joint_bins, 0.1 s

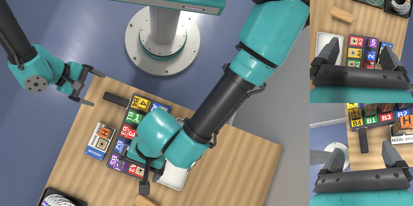R joints 3 32 110 46 39 60, 550 -170 125, 15 72 -68, 98 -20 1, 88. L joints -12 47 82 141 -19 27, 766 14 185, 62 -20 -76, -22 -97 7, 94. Camera 652 43 878, -11 -2 -99, -15 99 0

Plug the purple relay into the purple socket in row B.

128 126 128 127 129 130 255 133 123 136 129 135 125 255
